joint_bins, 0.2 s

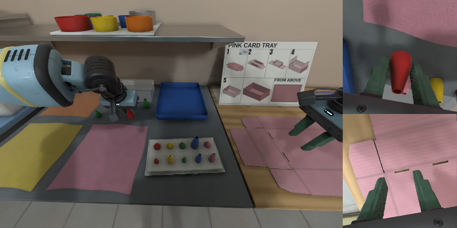R joints 146 75 -99 121 -77 99 -45, 412 -367 112, 1 1 -100, 100 1 1, 38. L joints 139 42 -105 110 -97 75 69, 556 183 68, 35 -1 -94, 1 100 -1, 31. Torso joints 349. Base. Head 2 44. Camera 215 2 393, 72 2 -70, 3 -100 0

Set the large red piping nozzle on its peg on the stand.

129 128 128 128 128 129 128 88 133 131 127 134 133 123 111 62 127 128 128 128 128 128
